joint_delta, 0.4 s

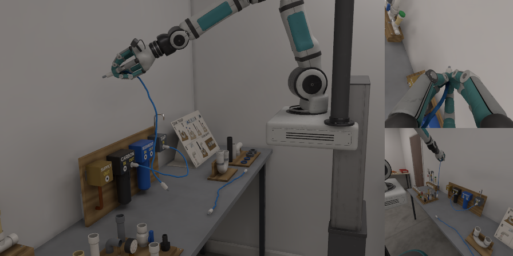R joints -22 8 112 -17 -5 102, 692 269 621, 82 37 -43, 44 -90 7, 3, tips 0 -7 145, 8 -1 144, 5 9 145, -5 10 145, -10 -5 146. Torso joints 937. Base. Camera -102 1436 711, 39 -90 -22, -92 -39 -4

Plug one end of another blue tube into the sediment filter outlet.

R500500500499501501550t500537461i455513438m474461439r527460439l546517436 B500500500
